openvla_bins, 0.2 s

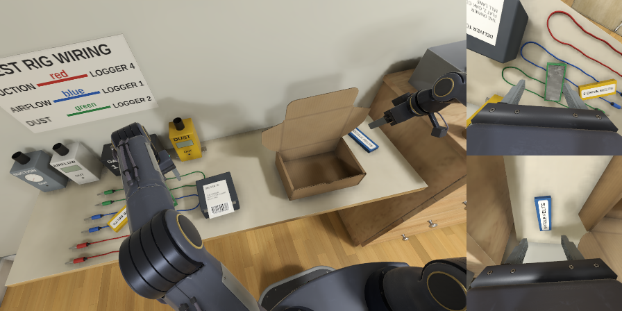R 496 -116 718, -11 18 98, -90 40 -18, 69. L -219 93 700, 12 59 80, -82 51 -25, 78. Base. Camera 692, -10 -58 -81

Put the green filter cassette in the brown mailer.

128 128 128 128 128 128 159 109 131 138 128 124 127 181 128 128 128
